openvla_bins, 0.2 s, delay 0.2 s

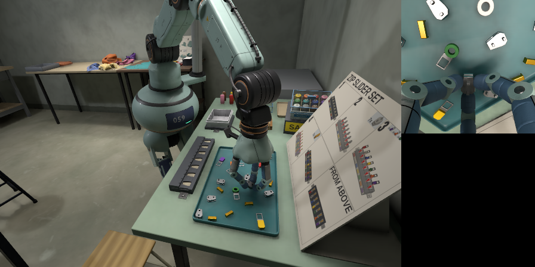R 132 129 550, 8 88 47, 99 -10 3, 14, tips 0 -15 147, 13 8 146, -13 8 146. Base. Camera 433, -8 -87 -48

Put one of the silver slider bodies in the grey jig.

92 120 134 126 95 111 0 128 128 128 128 128 128 128 128 128 128 128 128
